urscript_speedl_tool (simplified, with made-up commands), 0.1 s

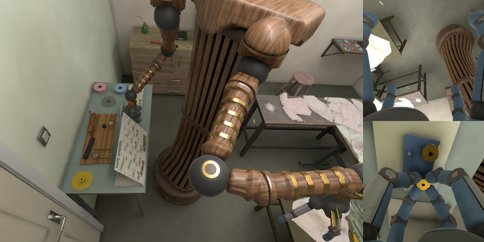R -253 1290 962, 0 100 0, 85 0 -53, 19, tips 0 -20 178, 20 -1 177, 0 19 178, -19 0 178. L 535 737 191, 0 100 0, -91 0 -42, 195, tips 0 110 179, 110 0 179, 0 -110 179, -110 0 179. Base. Camera 1339, 8 79 60, 100 -10 0

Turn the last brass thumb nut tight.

right: speedl(in_tool([0.000, 0.000, 0.000, -0.02, -0.02, 1.99]), a=5)
right: rq_move(250)
right: set_thumb([0.000, 0.000, 0.000])
right: set_index([0.000, 0.000, 0.000])
right: set_middle([0.000, 0.000, 0.000])
right: set_ring([0.000, 0.000, 0.000])
left: speedl(in_tool([0.004, -0.002, 0.002, 0.00, 0.00, 0.00]), a=5)
left: rq_move(0)
left: set_thumb([0.000, 0.000, 0.000])
left: set_index([0.000, 0.000, 0.000])
left: set_middle([0.000, 0.000, 0.000])
left: set_ring([0.000, 0.000, 0.000])
set_base([0.000, 0.000, 0.00])
